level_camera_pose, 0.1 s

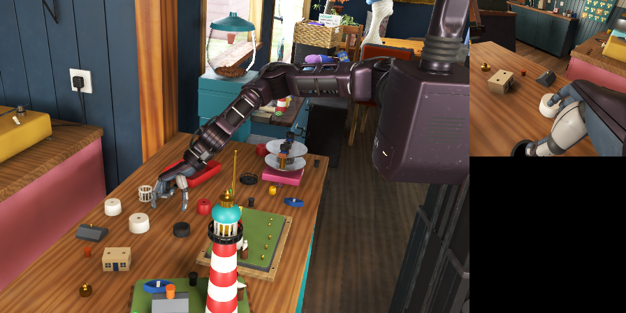R -135 580 894, -3 88 -47, -100 0 7, 42, tips 13 2 105, 13 76 106, 6 36 62, -8 34 56, -18 33 50. Base. Camera 652, 2 44 90, 100 -5 0
R466645473497588453400500507042t500500500i500500500m500500500r500500500l500500500 B500500500

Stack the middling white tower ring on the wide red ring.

R456646477489588454403500522041t500501500
